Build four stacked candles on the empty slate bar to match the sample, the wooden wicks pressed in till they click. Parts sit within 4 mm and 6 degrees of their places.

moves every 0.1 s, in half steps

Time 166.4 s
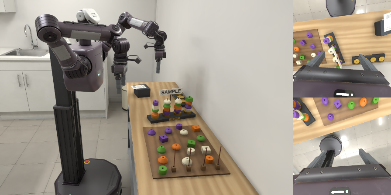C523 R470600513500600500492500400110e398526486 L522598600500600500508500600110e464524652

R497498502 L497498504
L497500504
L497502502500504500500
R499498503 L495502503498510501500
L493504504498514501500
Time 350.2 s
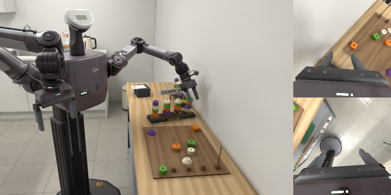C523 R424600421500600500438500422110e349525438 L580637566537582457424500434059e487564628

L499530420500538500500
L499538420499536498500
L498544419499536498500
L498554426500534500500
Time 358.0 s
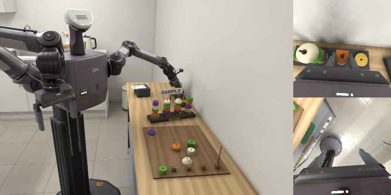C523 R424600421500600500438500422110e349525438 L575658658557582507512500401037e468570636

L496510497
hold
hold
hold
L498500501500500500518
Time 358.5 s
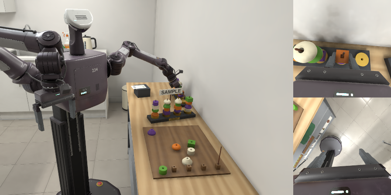C523 R424600421500600500438500422110e349525438 L575659657557582507512500401037e468571636

hold
hold
L497500499
L497498499
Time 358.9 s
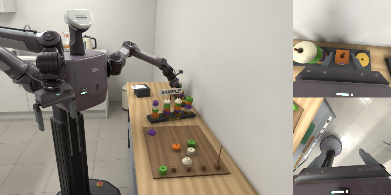C523 R424600421500600500438500422110e349525438 L575659657557582507512500401055e468571636

hold
L496492500500500500500
L497478499
L496460497
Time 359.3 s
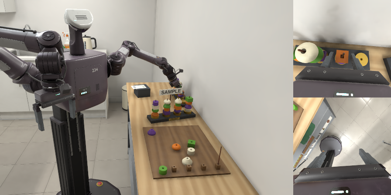C523 R424600421500600500438500422110e349525438 L575656657557582507512500401055e468570636

L496430493500502500500
L495406487e478474498
L491396475500506500500
L488400461500508500500
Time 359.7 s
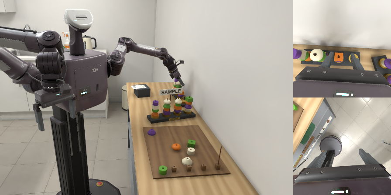C523 R424600421500600500438500422110e349525438 L574636653557582505509500400055e462564635

L487410443500512500500
L484424426498516501500
L479442413500518500500e473486497
L476458403500520500500
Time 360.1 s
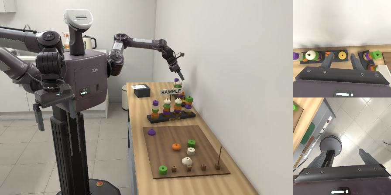C523 R424600421500600500438500422110e349525438 L570622636558582499497501400055e456558634

L477474396498522501500
L475488393498524501500
L475500393500524500500
L473504394500524500500e495510503
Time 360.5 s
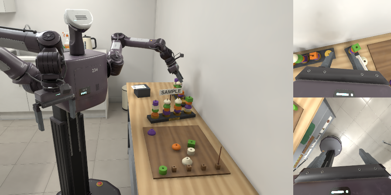C523 R424600420500600500438500422110e349525438 L565620613556582489479501402055e452557634

L473508394498524501500
L475508393497522499500
L474508391499522498500
L472508392500524500500
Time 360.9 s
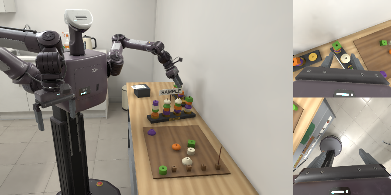C523 R424600421500600500438500422110e349525438 L559622589554582479463500407055e453559634

L473508394500524500500
L473510394500522500500e538512502
L473510394500522500500e547516501
L473508394498524501500
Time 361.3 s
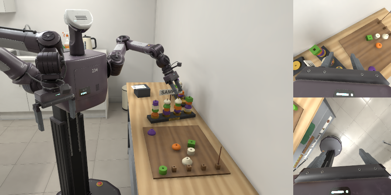C523 R424600420500600500438500422110e349526438 L554624565549582470447500415055e461561634

L473508394498524501500
L473508394500522500500
L473510394500522500500
L473508394500522500500
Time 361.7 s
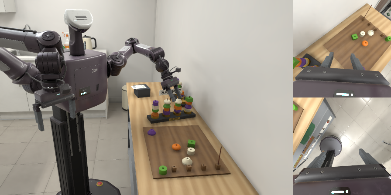C523 R424600420500600500438500422110e349526438 L548627542542582462433500425055e477564632

L471508395500522500500
L471508395499524498500
L472508396499524498500
L472508396500522500500
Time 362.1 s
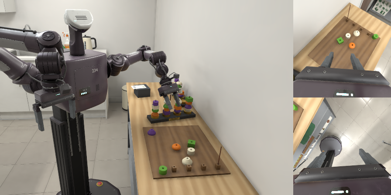C523 R424600420500600500438500422110e349526438 L542629519536582455421501438055e498575623

L473510394498522501500e594576418
L473510394498522501500e581568411
L471508395500522500500e571556405
L469508396500522500500e560536402
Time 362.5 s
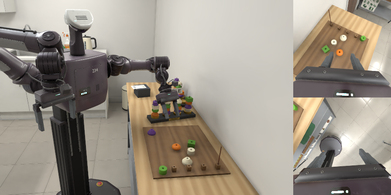C523 R424600420500600500438500422110e349526439 L537631495527582449412499453055e516590604

L469508396500522500500e550512408
L470510397499524498500e540496411
L473514398499524498500e532502409
L474520400500522500500e525514408
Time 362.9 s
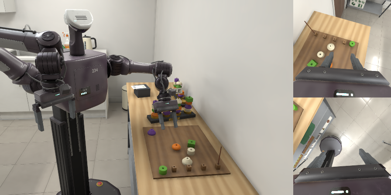C523 R424600420500600500438500422110e349526439 L531634472518582446405500469055e525592583

L472528401500520500500
L472540405499520498500
L476554415497520499500
L480564427498516501500
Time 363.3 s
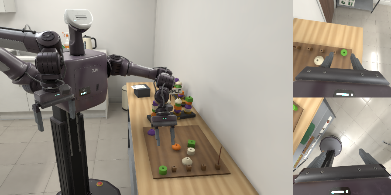C523 R424600420500600500438500422110e349525438 L525645451509582444401500484055e527597565

L485574449498512501500
L490580469498508501500
L496562489
L499536498
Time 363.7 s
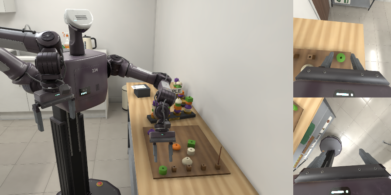C523 R424600420500600500438500422110e349525438 L523659444506582443401500489055e525604558

L502518503499500498500
L499508503
L499502503
hold
hold
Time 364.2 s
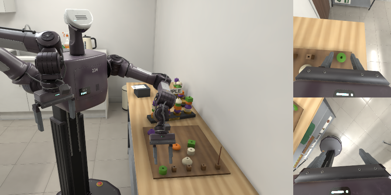C523 R424600420500600500438500422110e349525438 L523661445506582443401500489055e525605559

hold
hold
L499498503
L500498504
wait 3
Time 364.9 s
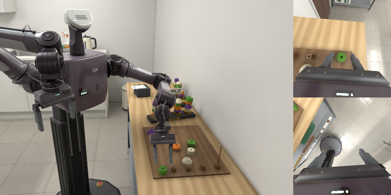C523 R424600420500600500438500422110e349525438 L523661445506582443401500489055e525605559

L499512503500500500495
L499528503
L501540502
L501544502
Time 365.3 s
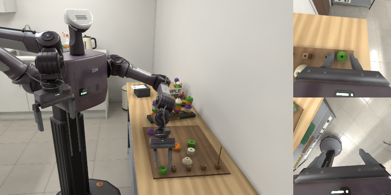C523 R424600420500600500438500422110e349525438 L524668445506582443401500489050e524607559

L502536503
L501520502
L499508503
hold
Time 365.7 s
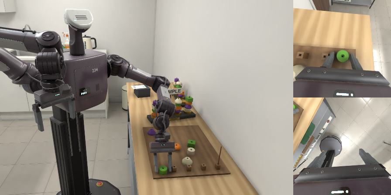C523 R424600420500600500438500422110e349525438 L524672445506582443401500489050e524609559

hold
L499498503500500500460
L499498503500500500460
L498498501500500500460
hold
L499498503500500500460
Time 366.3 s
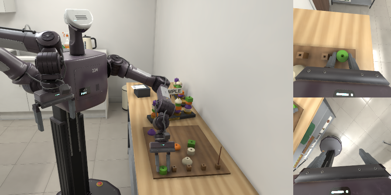C523 R424600420500600500438500422110e349525438 L524672445506582443401500489036e524609559

L499498503500500500464
hold
hold
L499488503
L500470504
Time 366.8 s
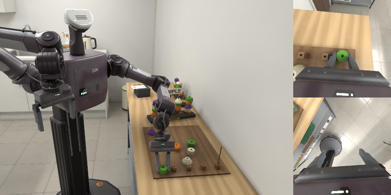C523 R424600420500600500438500422110e349525438 L524670445506582443401500489035e524609559

L507450521500494500500
L516432546498486501500
L526428568498480501500
L532436583500476500500
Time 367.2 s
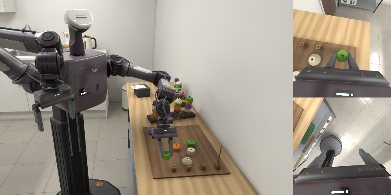C523 R424600420500600500438500422110e349525438 L528657456513582444403500478035e525603568

L535446592502474499500
L537454596500472500500
L538460598500470500500
L538464600500470500500
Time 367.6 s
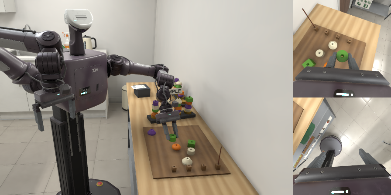C523 R424600420500600500438500422110e349525438 L537647477525582448410500457035e524597585

L539464602500472500500
L537466603501472502500
L539466602501470502500
L538468600502470499500
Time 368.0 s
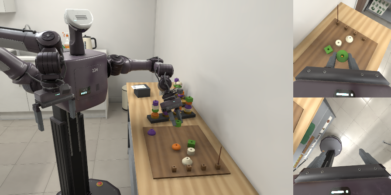C523 R424600420500600500438500422110e349525438 L546639500535582455421500438035e517590602

L538468600502470499500
L536466601500470500500
L537466603500470500500
L537466603500472500500
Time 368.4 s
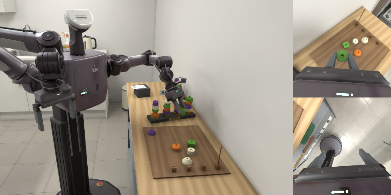C523 R424600420500600500438500422110e349525438 L555632522545582464438500422035e506582616

L536466601500472500500
L536466601502470499500e454482537
L537468603502470499500
L535468604500470500500
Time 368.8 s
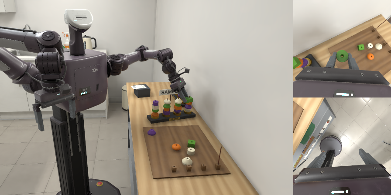C523 R424600420500600500438500422110e349525438 L563625545552582475456500410035e494576626

L529472605500470500500
L525474607500470500500
L522478609502468499500
L516484610502468499500e457492517
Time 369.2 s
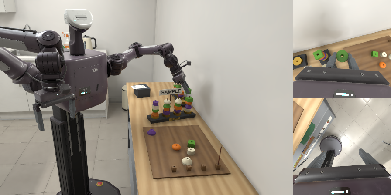C523 R424600421500600500438500422110e349525438 L569620569556582488479500402035e483572631

L512488612500470500500e456494515
L508492612500470500500e455490514
L502496614500468500500e456486511
L497500614502468499500e457492510
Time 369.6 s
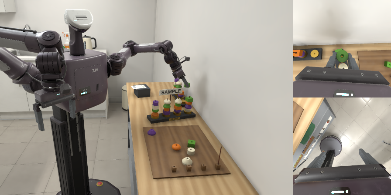C523 R424600421500600500438500422110e349525438 L571619594557582501503500400035e473570634

L494504613502470499500
L489508612500470500500
L484512612500470500500
L482514611502470499500
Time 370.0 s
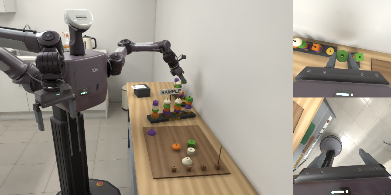C523 R424600421500600500438500422110e349525438 L569622619555582514525500403035e463568636

L481516609502470499500e470500503
L482518608500470500500e479504503
L483522606500472500500
L483526601502474499500
